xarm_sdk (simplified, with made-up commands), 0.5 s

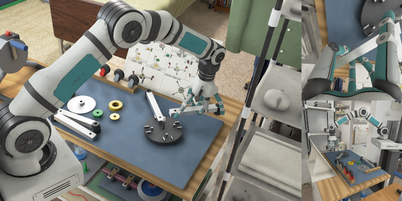R 701 -5 108, -5 3 -100, 38 92 1, 20, tips 0 -18 145, 99 -32 141, 8 16 144, -8 16 144, -90 -29 145. Base. Camera -55 -645 908, 49 61 -62, 80 -60 5
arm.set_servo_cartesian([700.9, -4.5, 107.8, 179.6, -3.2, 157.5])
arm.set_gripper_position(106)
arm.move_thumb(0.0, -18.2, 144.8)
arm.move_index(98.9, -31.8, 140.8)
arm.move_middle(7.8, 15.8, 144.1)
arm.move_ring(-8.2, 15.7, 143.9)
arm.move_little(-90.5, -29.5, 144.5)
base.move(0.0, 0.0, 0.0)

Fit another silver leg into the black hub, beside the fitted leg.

arm.set_servo_cartesian([702.8, -6.6, 77.2, 179.7, -3.0, 157.8])
arm.set_gripper_position(27)
arm.move_thumb(0.0, 15.1, 117.7)
arm.move_index(100.0, -32.1, 140.3)
arm.move_middle(2.9, -14.3, 125.1)
arm.move_ring(-3.3, -12.3, 126.0)
arm.move_little(-88.8, -28.5, 145.4)
base.move(-0.1, 0.0, 0.0)
